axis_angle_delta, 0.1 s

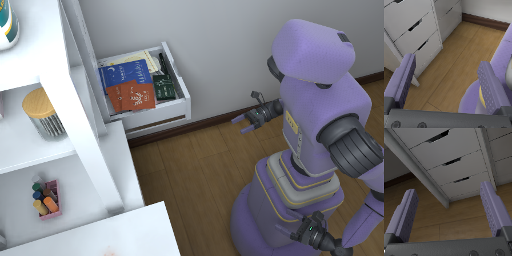R 141 -252 580, 98 10 -15, 5 -95 -32, 68. L 154 143 580, 54 -81 -22, -84 -50 -24, 68. Camera 557 444 1610, -19 -58 -80, -95 32 -1

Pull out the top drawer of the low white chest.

right position: 1.4 1.2 0.4; rotation: 0.91 0.26 -0.31 4.0
left position: 0.0 0.0 -0.1
